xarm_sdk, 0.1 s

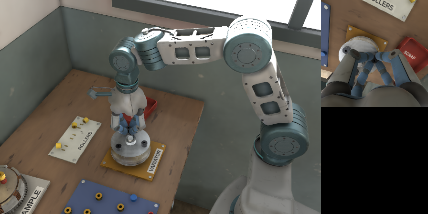R 503 -47 87, 0 0 -100, -17 -99 0, 15, tips 0 -16 157, 17 0 157, 0 18 158, -17 0 157. Camera 130 449 764, 34 -64 -69, -86 -52 5
arm.set_servo_cartesian([502.9, -47.2, 86.6, -179.9, -0.3, -9.9])
arm.set_gripper_position(80)
arm.move_thumb(0.0, -16.3, 157.4)
arm.move_index(17.1, 0.0, 157.5)
arm.move_middle(0.0, 17.7, 157.5)
arm.move_ring(-17.0, 0.0, 157.4)

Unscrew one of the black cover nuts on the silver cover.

arm.set_servo_cartesian([503.4, -48.1, 83.5, -179.9, -0.3, -4.9])
arm.set_gripper_position(0)
arm.move_thumb(0.0, 2.7, 145.4)
arm.move_index(-11.9, 0.0, 137.5)
arm.move_middle(0.0, -12.3, 137.5)
arm.move_ring(12.0, 0.0, 137.4)
